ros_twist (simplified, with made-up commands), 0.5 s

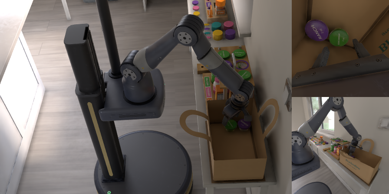R 470 -156 73, -16 18 -97, -77 -64 1, 67. Base. Camera 257 -1338 1468, -9 69 -72, 99 2 -11

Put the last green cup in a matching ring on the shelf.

twist: {linear: {x: 0.002, y: 0.000, z: -0.063}, angular: {x: 0.00, y: 0.00, z: 0.00}}
gripper: {position: 0.067}
cmd_vel: {linear: {x: 0.000, y: 0.000}, angular: {z: 0.000}}
